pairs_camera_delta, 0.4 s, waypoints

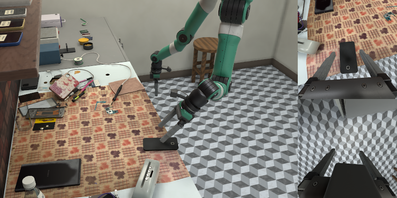R 47 -55 1990, 0 84 54, -2 -54 84, 80. L 52 126 1164, -65 66 38, -5 -54 84, 80. Base. Camera 1562, 0 -84 -54

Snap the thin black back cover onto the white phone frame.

R: position x=+0 y=+0 z=+0 | L: position x=+23 y=-62 z=-39 rotation rx=-0.1 ry=-2.8 rz=+4.3 | base forward=+0 left=+0 turn_left=+0.0
